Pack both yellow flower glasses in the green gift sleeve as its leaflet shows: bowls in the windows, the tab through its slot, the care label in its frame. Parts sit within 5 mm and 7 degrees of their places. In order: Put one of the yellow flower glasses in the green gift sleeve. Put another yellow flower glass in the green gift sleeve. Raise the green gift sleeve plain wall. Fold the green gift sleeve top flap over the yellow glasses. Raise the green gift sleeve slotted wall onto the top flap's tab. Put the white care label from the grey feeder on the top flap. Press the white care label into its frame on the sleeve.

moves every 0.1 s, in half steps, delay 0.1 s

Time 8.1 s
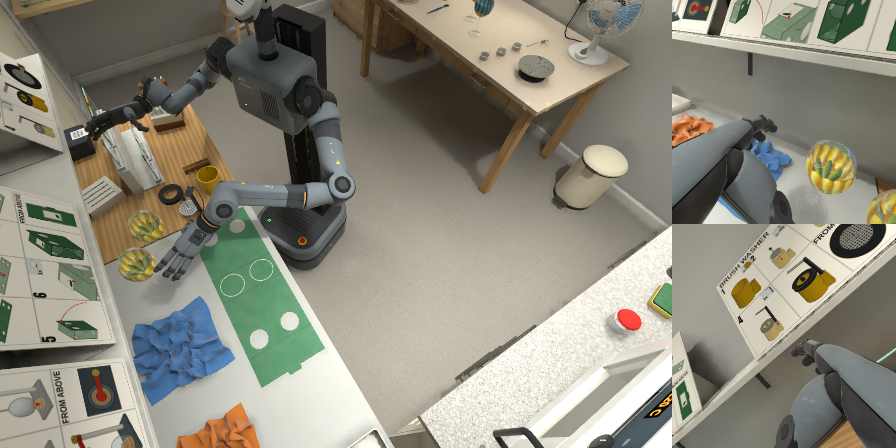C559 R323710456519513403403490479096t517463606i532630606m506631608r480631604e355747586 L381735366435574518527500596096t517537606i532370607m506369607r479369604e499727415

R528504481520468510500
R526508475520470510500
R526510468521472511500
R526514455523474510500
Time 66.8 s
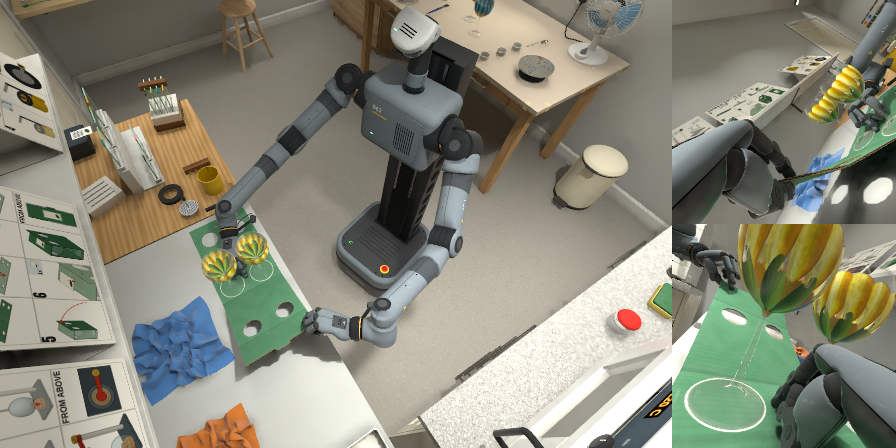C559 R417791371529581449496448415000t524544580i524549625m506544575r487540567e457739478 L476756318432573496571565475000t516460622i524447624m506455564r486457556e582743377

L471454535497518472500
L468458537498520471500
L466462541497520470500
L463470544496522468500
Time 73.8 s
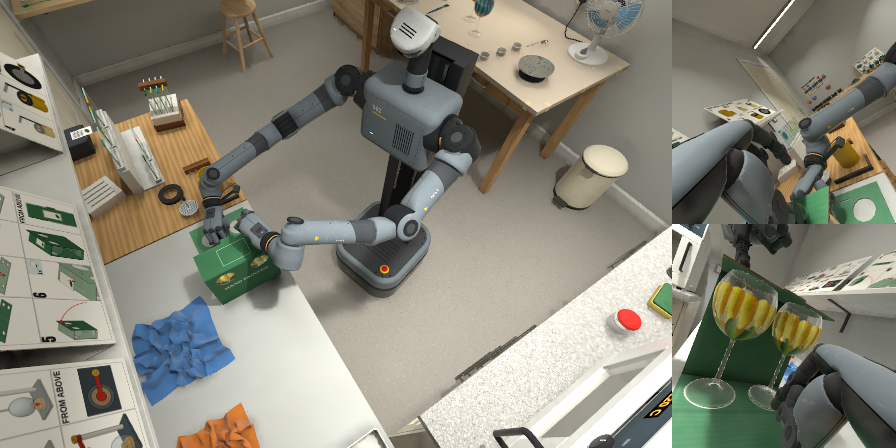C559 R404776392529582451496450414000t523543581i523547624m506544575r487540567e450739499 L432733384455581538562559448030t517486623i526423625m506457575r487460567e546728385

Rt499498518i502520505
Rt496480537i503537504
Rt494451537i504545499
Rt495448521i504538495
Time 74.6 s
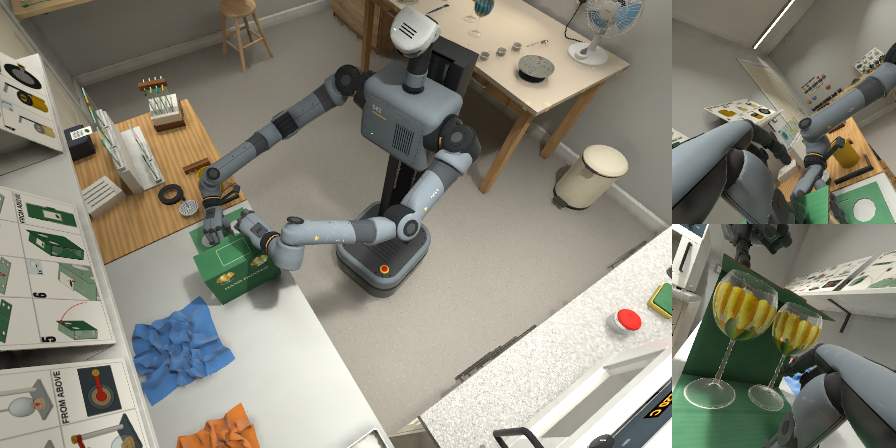C559 R404776392529582451496450414065t517490623i528600625m506544575r487540567e450739499 L432733384455581538562559448029t517486624i526423625m506457575r487460567e546728385

Lt499502500
Rt500503501i500502500
R502500506503506500500t500508502i500496500e495498524
R504500515508514501500t500513502i499490500e495502549
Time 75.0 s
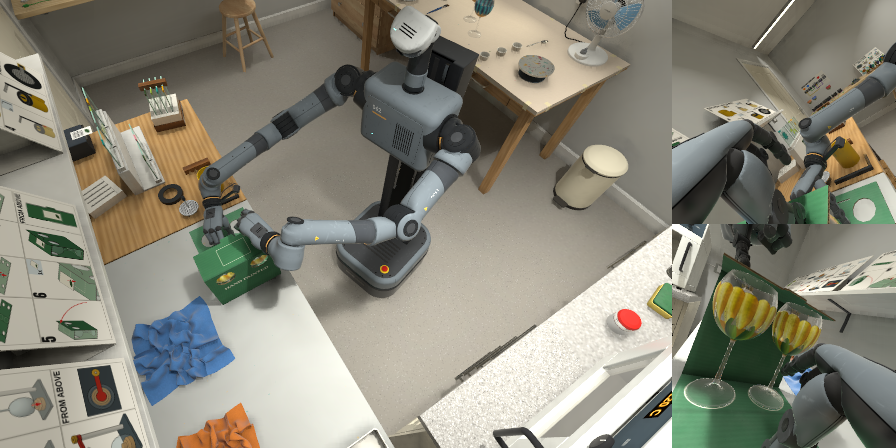C559 R404776392528582451495450414067t517489623i529602625m506544575r487540567e449739501 L432733384455581538562559448029t517486623i526423625m506457575r487460567e546728385

R505500526514524499500t500512500i499488498
R508500534517530499500t499510496i499490493
R511500534519532498500t500510490i500489487
R513500533519532498500t500512485i499490487
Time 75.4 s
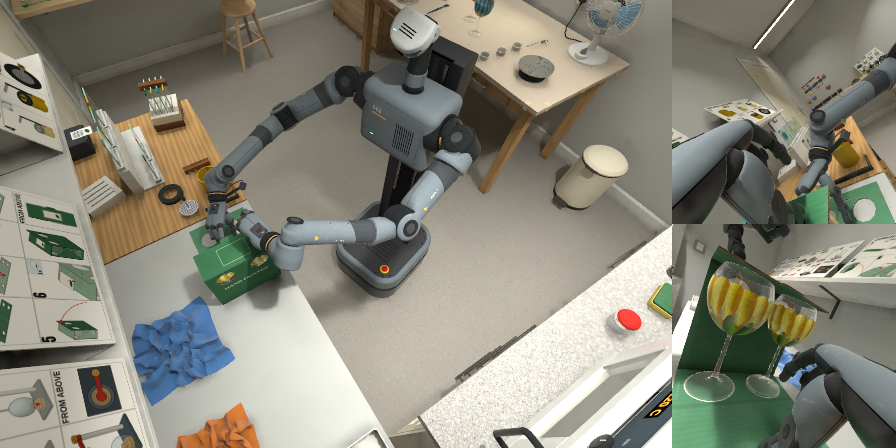C559 R405776397521587455481458411046t517503623i527587623m506544575r487540567e449739512 L432733384455581538562559448030t517486623i526423625m506457575r487460567e546728385

R513500533519534498500t500509494i500499500r500500499 Lt500502501
R513500533519534498500t500508499i499493499m500500498r500500497
R510502533519532498500t500501496i500498496m500500501r500501500
R508502534519534498500t500501498i500497498m500500499r500501500e520524523
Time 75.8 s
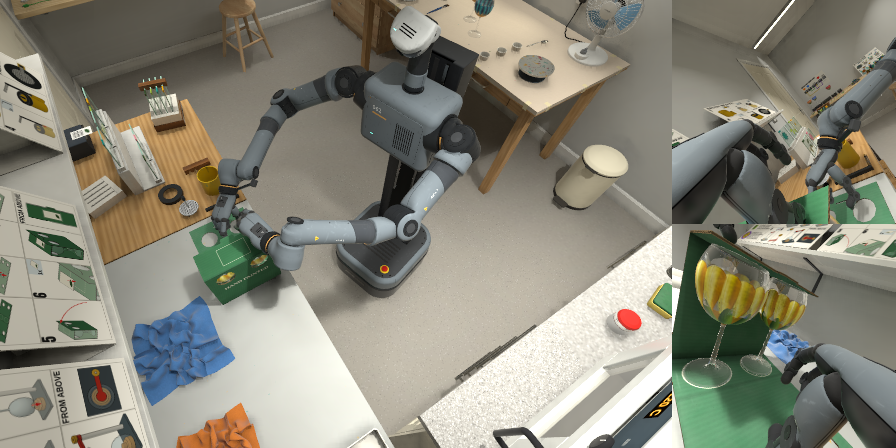C559 R407776405512592464459471413029t517516613i527579615m506544574r487540566e448736525 L432733384455581538562559448030t516486624i526423625m506457575r487460567e546728385

R508502534519534498500t501508497i500494498m500500497r500500498
R510500533520534500500t500498500i500502500m500500501r500500501
R507500532520534500500t500503499i500497497m500500499r500500499
R507502532520534500500t499495498i500504498m500500502r500500502
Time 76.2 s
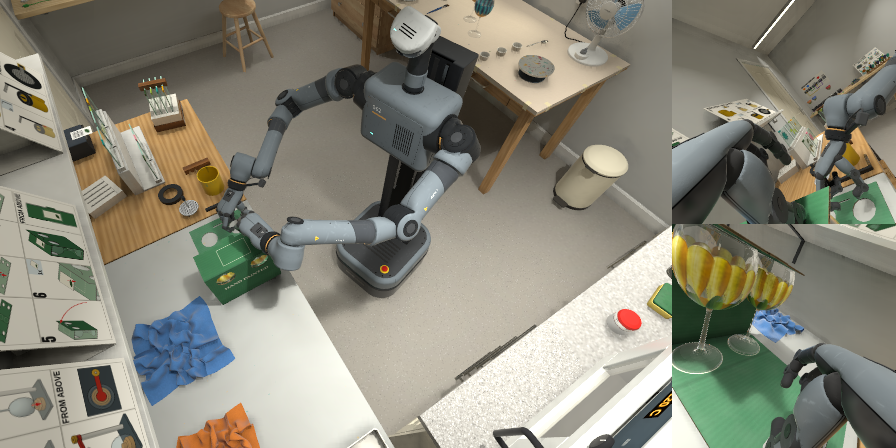C559 R409777412505597475438483423021t518520610i526573611m506544573r487540565e452740529 L432733384455581538562559448030t517486624i526423625m506457575r487460567e546728385

R508502534520534500500 Lt500502499
R510502533520534500500t500497499
R510504533520532497500
R507506532520532497500
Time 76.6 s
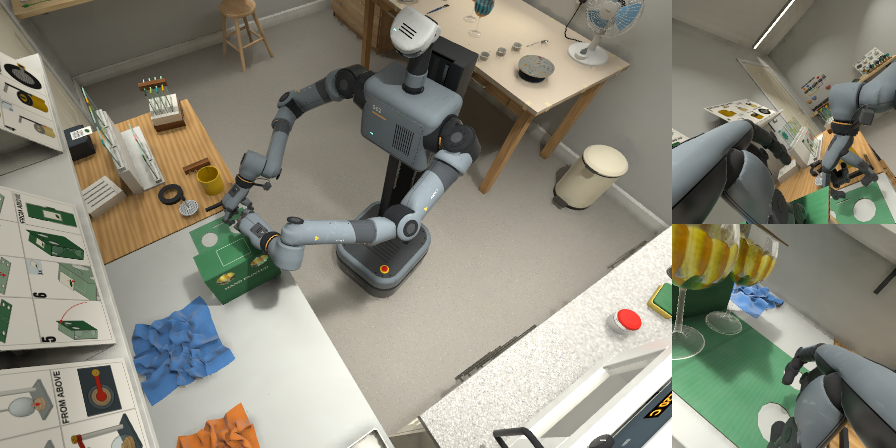C559 R411777420500599487421492440027t517516608i527576609m506544575r487540567e454742529 L432733384455581538562559448030t517486623i526423625m506457575r487460567e546728385

R508518527517528499500
R506536518513518500500
R503546510509510498500 Lt501502500
R501542504
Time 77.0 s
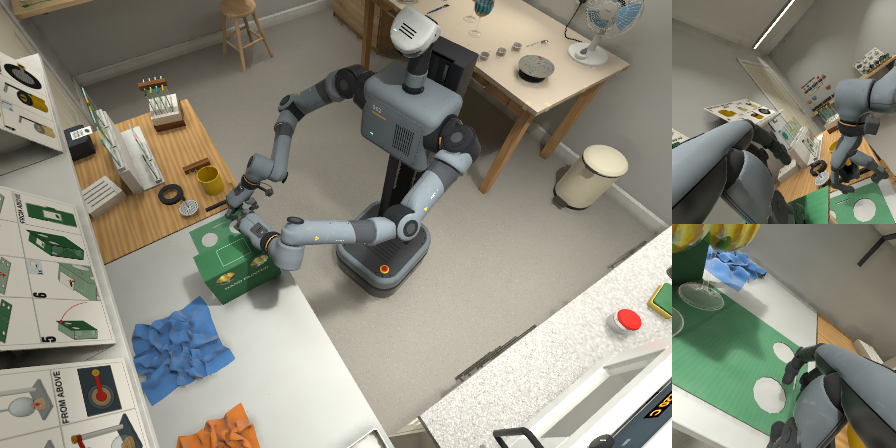C559 R412781426499600499410499456027t517516608i527577609m506544575r487540567e454744526 L432733384455581538562559448030t516486623i526423625m506457575r487460567e546728385

R500530500 Lt501502501
hold
R500502500
hold
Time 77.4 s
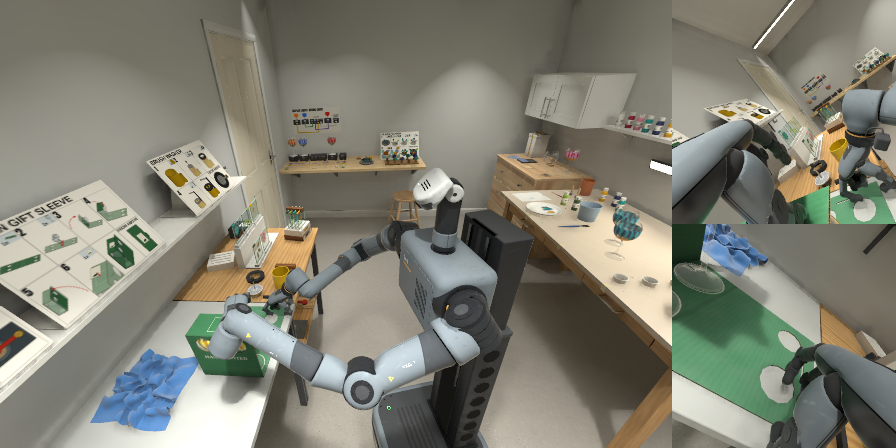C529 R425724465500600500402500521027t517516608i527577609m506544575r487540567e519683518 L415671419487581557519559421030t517486624i526423625m506457575r487460567e506665351

hold
R500506500
R501518498
R501526498
R501528498
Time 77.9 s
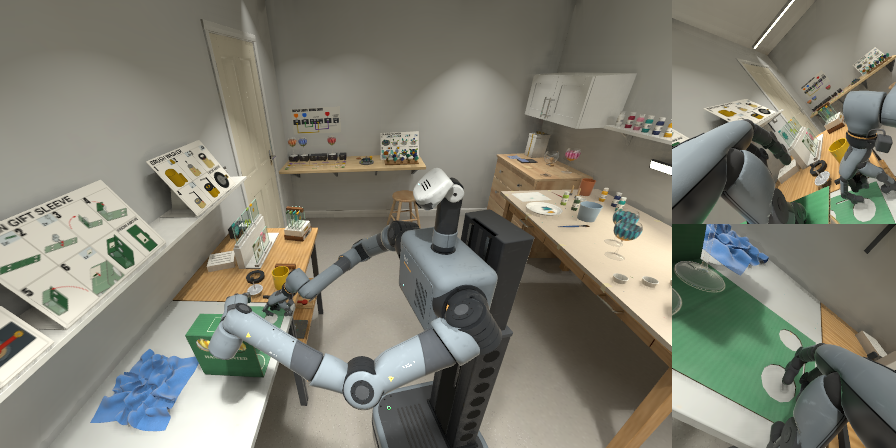C529 R425727465501600500402500521027t517516608i527577609m506544575r487540567e519684517 L415671419487581557519559421030t517486624i526423625m506457575r487460567e506665351

R500526500
R500520500
R500512500
R502506501
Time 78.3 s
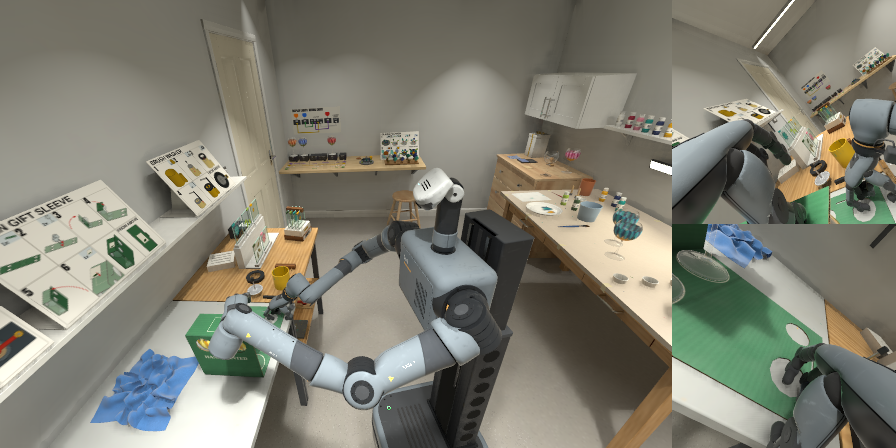C529 R424731465500600500402500521027t517516608i527576608m506544575r487540567e520685517 L415671419487581557519559421030t517486624i526423625m506457575r487460567e506665351

Ri500501501 Lt500501499
hold
Rt500499500
hold
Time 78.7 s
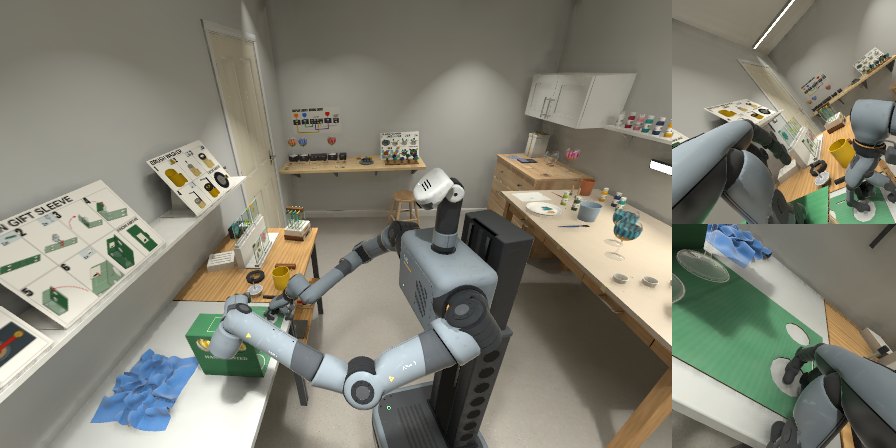C529 R424731465500600500402500521027t517516608i527577608m506544575r487540567e520685517 L415671419487581557519559421030t517486623i526423625m506457575r487460567e506665351

Rt500501500
Rt500505500i500496501
Lt499501501
Rt500504500i500495501
Rt500503500i500495500
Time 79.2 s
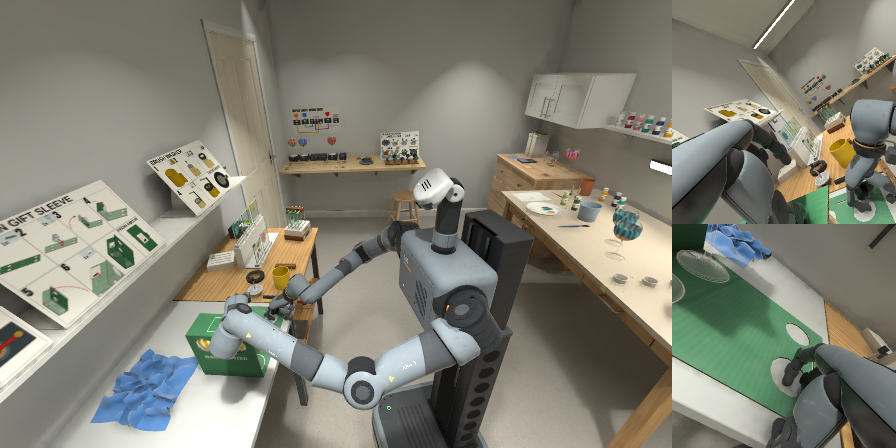C529 R424731465500600500402500521022t517520608i526574609m506544575r487540567e520685517 L415671419487581557519559421030t517486623i526423625m506457575r487460567e506665351

Ri500495500 Lt499502500
Rt500502500i500495500
Rt500502500i500496501
Rt500503500i500496501
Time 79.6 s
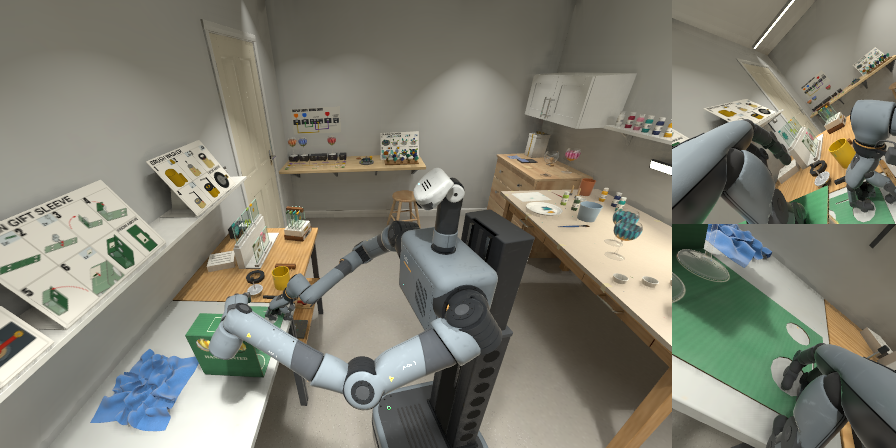C529 R425732465500600500402500521016t517523607i526568608m506544575r487540567e520685517 L415670419487581557519559421030t517486624i526423625m506457575r487460567e506665351

Rt500503500i500496500
Rt500503500i500495500
Rt500503500i500500501
Rt500503500
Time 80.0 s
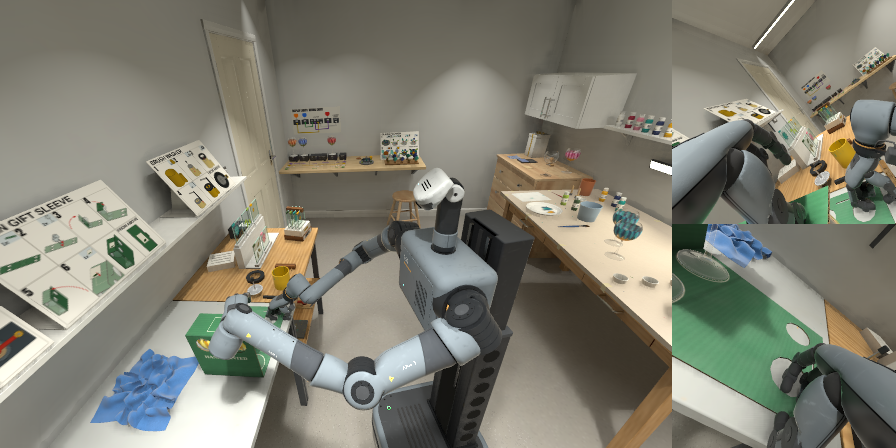C529 R424732465500600500402500521010t518527607i525564609m506544575r487540567e520685517 L415671418487581557519559421030t517486624i526423625m506457575r487460567e506665351

Rt500502499i500497499r500500499
Rm500500498r500500498
Rt500502499i500495498m500500497r500500497
hold
hold
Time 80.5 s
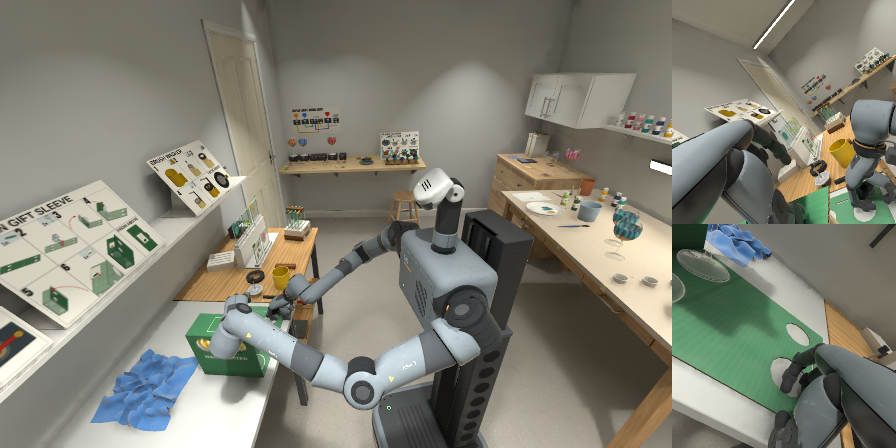C529 R425732465500600500402500521010t518527607i525564608m506544572r487541564e520685517 L415670418487581557519559421030t517486624i526423625m506457575r487460567e506665351

R500490500504500499500m500500499r500500499
R499472498511500499500e484486500
R498454493515500498500e476480497
R499446489515500498500t500504498i499495498m500500499r500500499e471482492
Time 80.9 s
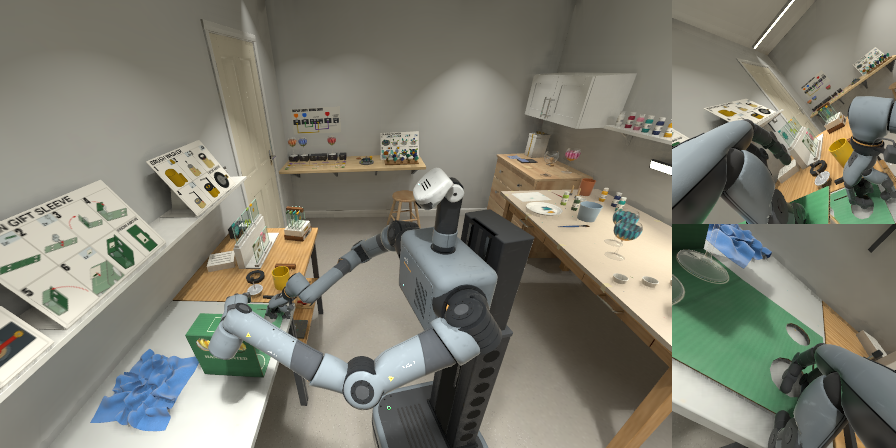C529 R425728465501600505402500521010t518527608i525563609m506544571r487541563e519684516 L415671419487581557519559421030t517486624i526423625m506457575r487460567e506665351

R499444483517498499500t500505498i499494498 Lt500502500
R499444481517498499500
R499444475517500499500t500506498i499492497m500500498r500501499
R497446472517500499500t501507497i499491496r500501498
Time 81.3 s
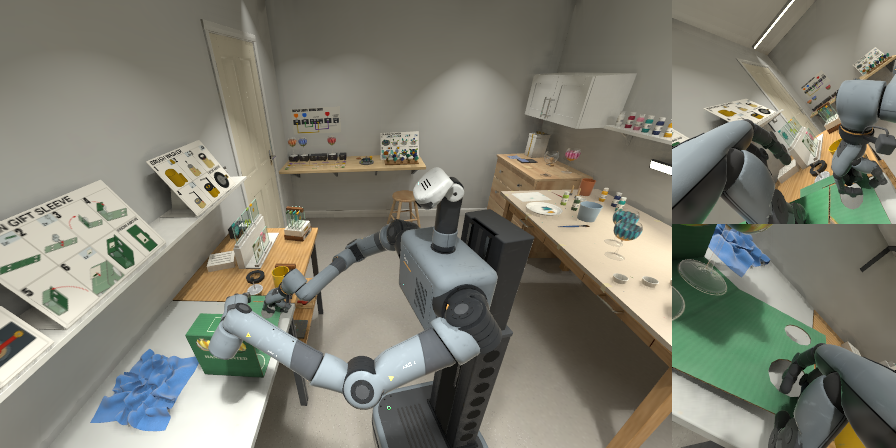C529 R424716462502598517402498521009t517527608i525563609m506544570r487541562e512681514 L415671419487581557519559421030t517486624i526423625m506457575r487460567e506665351

R496448468517498499500
R496452463517498499500t501509497i499490495m500500499
R497454460517500499500
R497458460517500499500t501510496i499489494m500500498r500500499 Lt500501501
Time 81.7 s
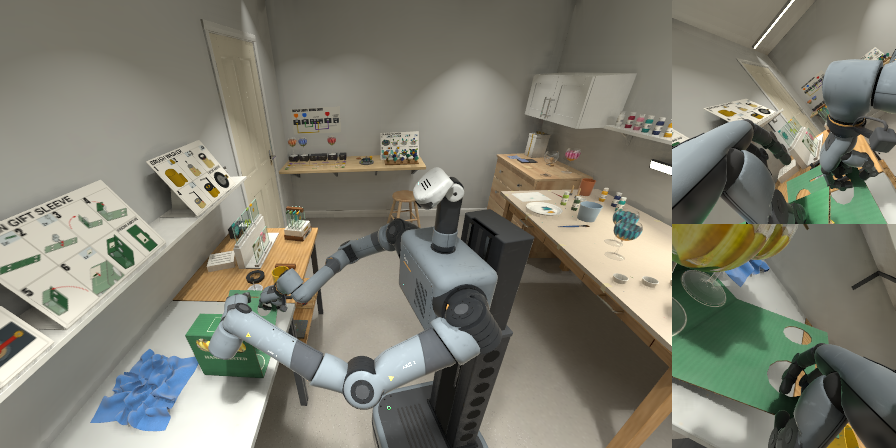C529 R424704455503595531402496520009t517527608i525563610m506544568r487541561e502677505 L415671419487581557519559421031t517487623i526423625m506457575r487460567e506665351

R498466464513498497500t501511495i499488493
R497476472509498498500
R499488483506500500500t502513495i499486492r500500499 Lt500501500
hold
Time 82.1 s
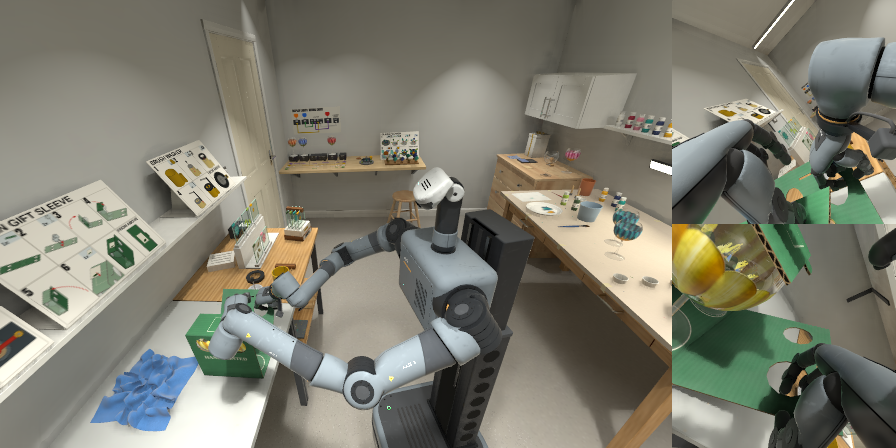C529 R423699449503592539402495520009t517527608i525563610m506544567r487541560e497675499 L415671418487581557519559421030t517486624i526423625m506457575r487460567e506665351

Rt502514495i499485492m500501499r500501498
R500498500 Lt500502499
Rt502515494i499484491m500501498
hold
Rt501508497i499491495
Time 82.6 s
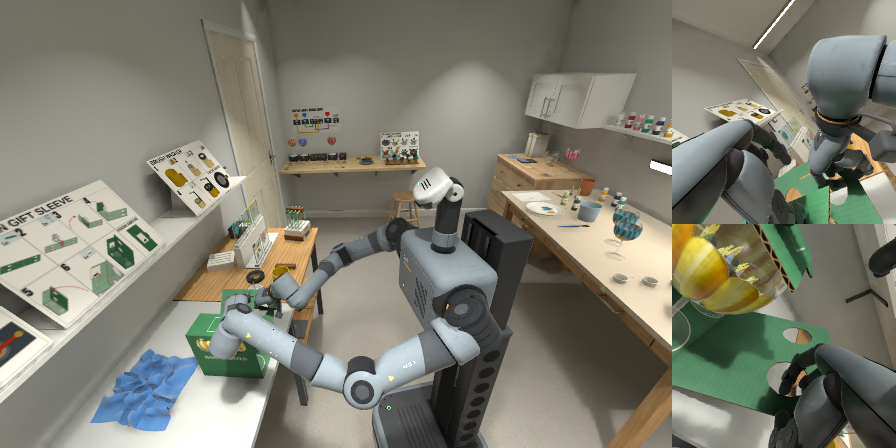C529 R423699449504592539402495520010t517527608i525563610m506545565r487542558e496675498 L415671418487581557519559421030t517486623i526423625m506457575r487460567e506665351

Rt500501500i500500499m500500501
Rt500499500i500501500
Rt500498500i500502500
Rt500495500i501506500m500499502r500499502
Rt500491499i501510499m500499505r500499505
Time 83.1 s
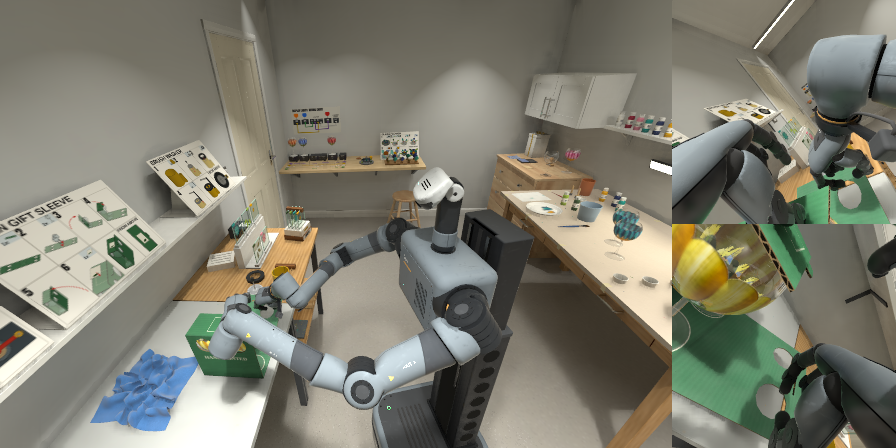C529 R423699449503592539402495520011t517527608i525564610m506545566r487542558e496675498 L415671419487581557519559421030t517486623i526423625m506457575r487460567e506665351

Rt500490501i501512499m500499507r500498506 Lt500502501
Rt500493500r500499505
Rm500500504r500499504
hold
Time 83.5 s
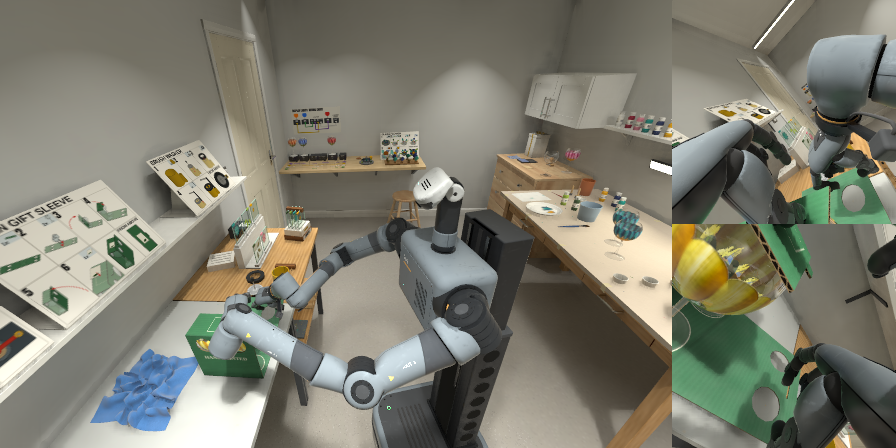C529 R423699449503592539402495520027t517516608i527576609m506544572r487540564e496675498 L415671419487581557519559421030t517486624i526423625m506457575r487460567e506665351

hold
Rm500500501r500500501
hold
Lt501501500
R500502506496502501500
R502502515488504505500
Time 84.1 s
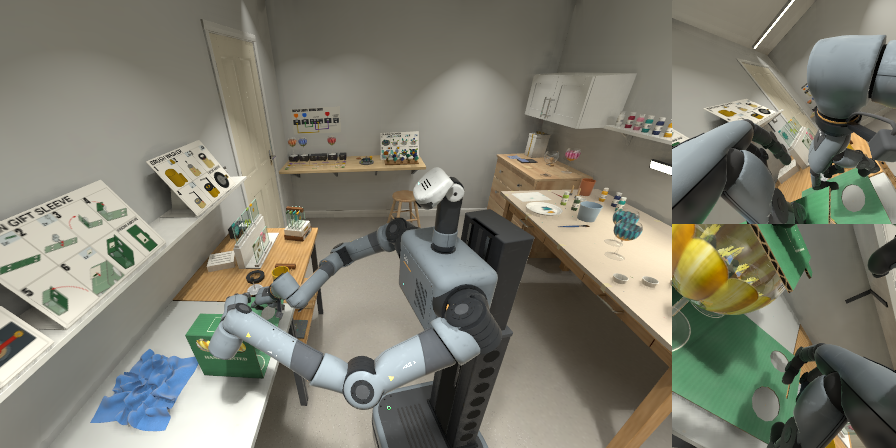C529 R423699449503592539402495520028t517516608i527577609m506544575r487540567e496675498 L415671419487581557519559421030t517486624i526423625m506457575r487460567e506665351

R504504524478508511500e525510536
R504504532473512515500
R504506537470514517500 Lt500502499
R504506537470516517500
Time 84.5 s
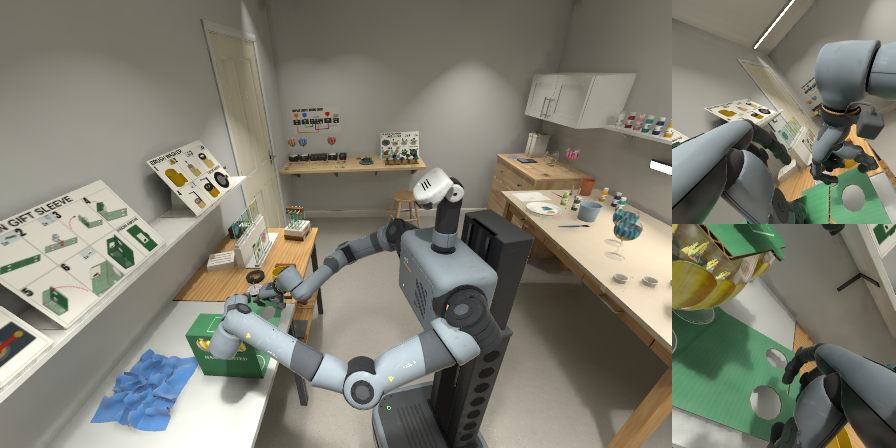C529 R424700454497597523404491528028t517516608i527577609m506544575r487540567e501677505 L415671419487581557519559421030t517486624i526423625m506457575r487460567e506665351

R504506537470516517500
R505506535471514515500 Lt500502500
R506508537470514517500
R504508537470514517500
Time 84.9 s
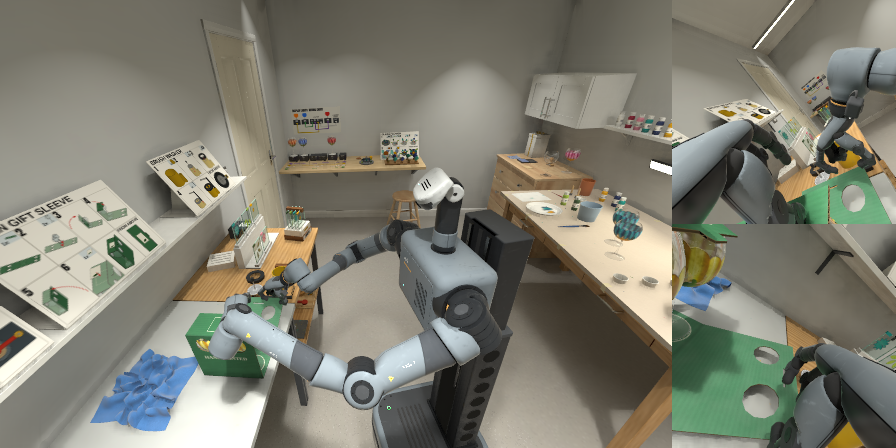C529 R424701461487599502409487541028t517516608i527577609m506544575r487540567e512682513 L415671419487581557519559421030t517486623i526423625m506457575r487460567e506665351

R504508537470514517500
R505508535470514517500 Lt500502501
R507510535470514517500e560514523
R507510535470514517500
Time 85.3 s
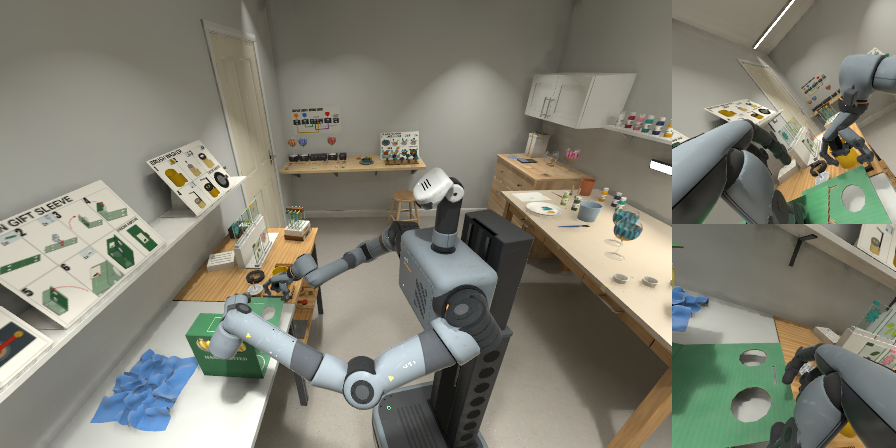C529 R425703468474595481416487552028t517515608i527577609m506544575r487540567e525686519 L415671419487581557519559421030t517486623i526423625m506457575r487460567e506665351

R505516535470514517500 Lt499502500
R505528533469514514500
R505544526471514515500
R504564522472514517500
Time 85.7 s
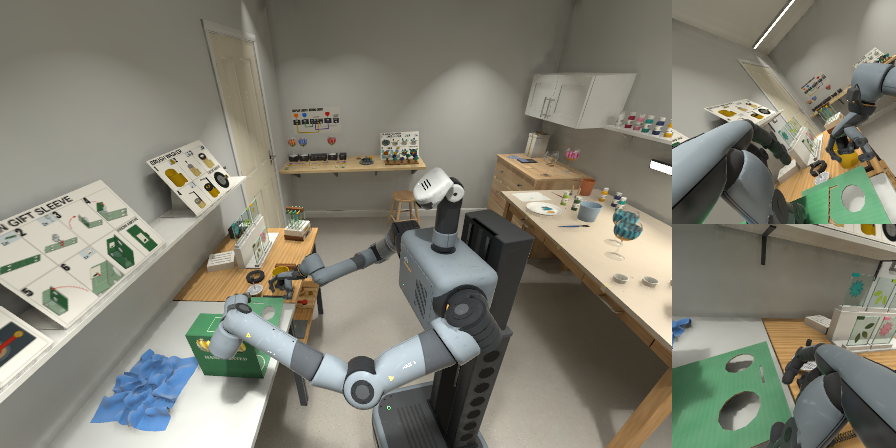C529 R426707475461585464423491563028t517515608i527577609m506544575r487540567e538690521 L415671419487581557519559421030t517486624i526423625m506457575r487460567e506665351

R506580516473514515500e565536468
R505594512473514513500e557536460
R495580505480510513500
R478554498487506509500
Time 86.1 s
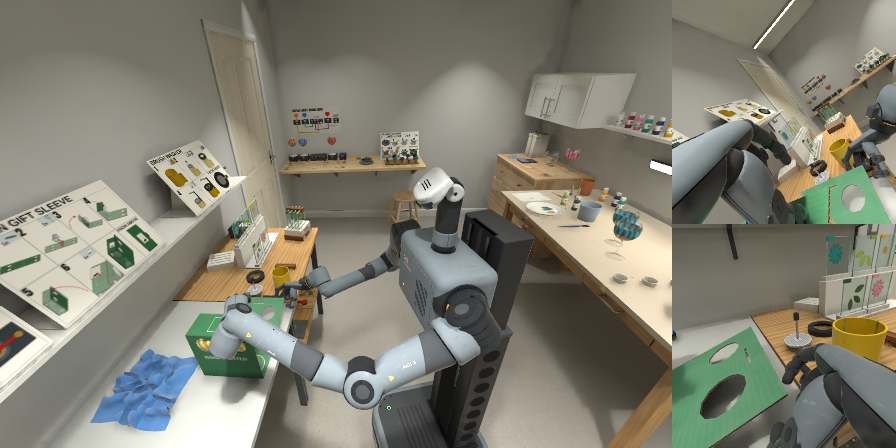C529 R426724477449572453430497572028t517515608i527577609m506544575r487540567e551697515 L415671419487581557519559421030t517486624i526423625m506457575r487460567e506665351

R466526495493504504500
R462506494
R472498494 Lt500502501
R487500496
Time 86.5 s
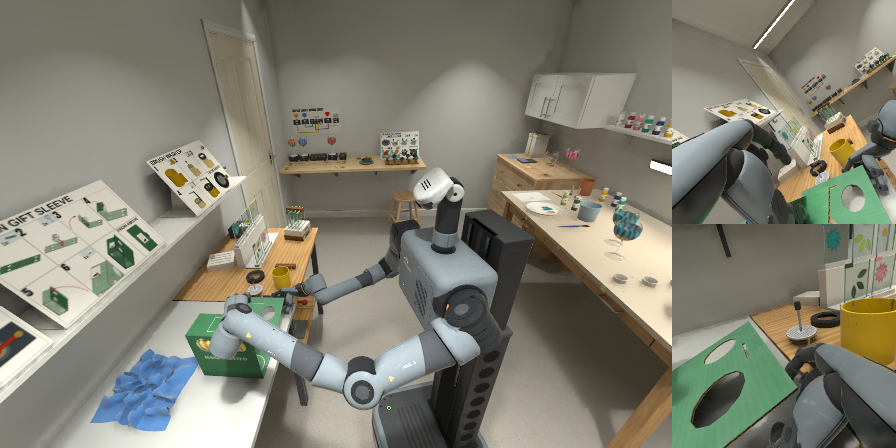C529 R418728476445568451432498573028t517515608i527577609m506544575r487540567e548701508 L415671419487581557519559421030t517486624i526423625m506457575r487460567e506665351

hold
Lt500501500
hold
R499492498t500494506i500505506 Lt500501499
R497476495503498505500t500486513i501511513
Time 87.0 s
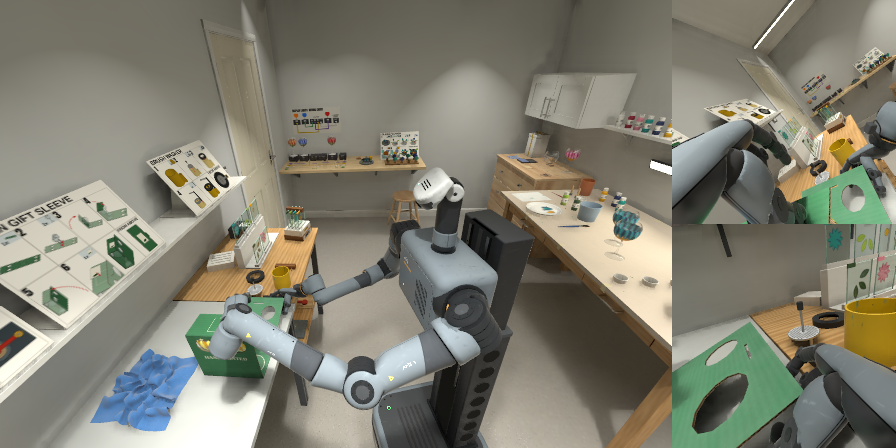C529 R418728476445568451432498573029t517515608i527578610m506544575r487540567e547701508 L415671418487581557519559421030t517486624i526423625m506457575r487460567e506665351

R494454490505494512500t501483514i501513514
R492438483504492516500t502489509e494492515
R489426480503484518500t502497504i500504503
R484426481500474516500t501501501
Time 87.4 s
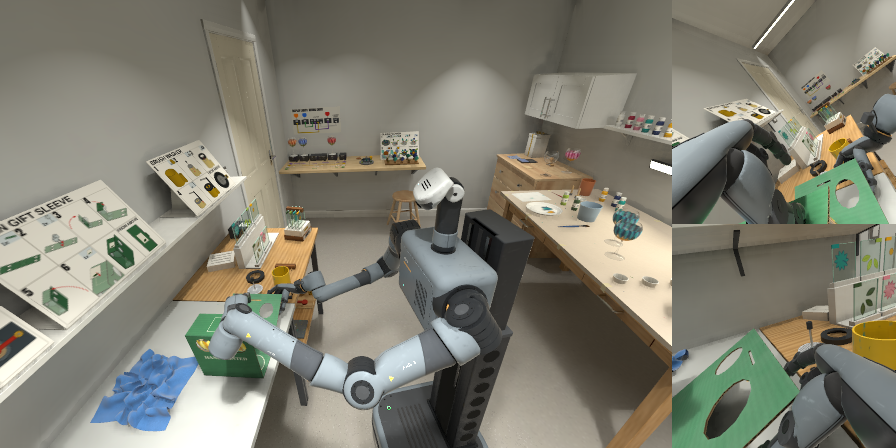C529 R416715473442563449428488568054t518498624i528593625m506544575r487540567e546700511 L415671419487581557519559421030t517486623i526423625m506457575r487460567e506665351

R481430484497468512500t501503500
R480434484496466505500t500502499
R474440480494466500500
R470444473493464496500t499500499
